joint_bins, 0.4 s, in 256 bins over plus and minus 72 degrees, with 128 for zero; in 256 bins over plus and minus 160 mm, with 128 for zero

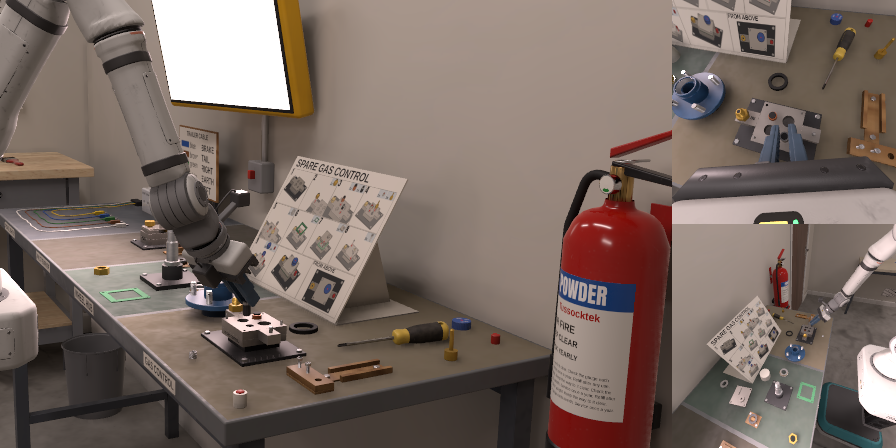R joints 42 25 133 91 34 35, 474 -203 96, 60 21 -77, 33 -94 -1, 12. Torso joints 543. Camera -104 -1396 465, 52 83 -18, 85 -52 3

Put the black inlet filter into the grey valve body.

126 134 127 138 128 118 1 128
